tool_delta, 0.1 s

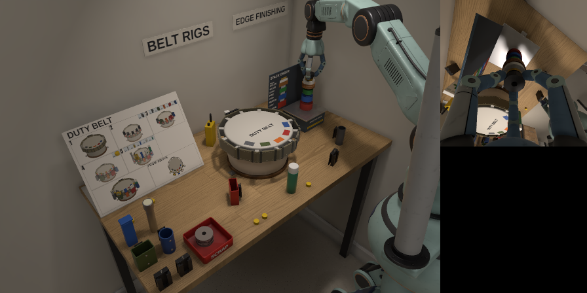R 341 595 1299, 0 100 0, 63 0 -78, 32, tips 0 -23 146, 21 13 146, -21 12 146. Camera 832, -3 59 81, 100 4 0

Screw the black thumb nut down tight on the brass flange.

R500500500500500515485t500511496i487492494m513493494
